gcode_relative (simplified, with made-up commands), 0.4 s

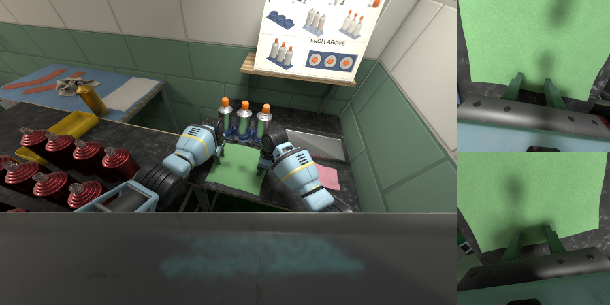R 484 -146 14, 4 9 -99, 95 -32 1, 44. L 546 43 14, -3 -9 -100, -95 31 0, 44. Base. Camera 83 0 637, 63 0 -78, 0 -100 0

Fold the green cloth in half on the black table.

T1 G91 G1 X0.0 Y0.2 Z0.2 A0.0 B0.0 C0.0 S34.3
T2 G91 G1 X0.1 Y0.1 Z-1.1 A0.1 B0.4 C0.0 S34.2
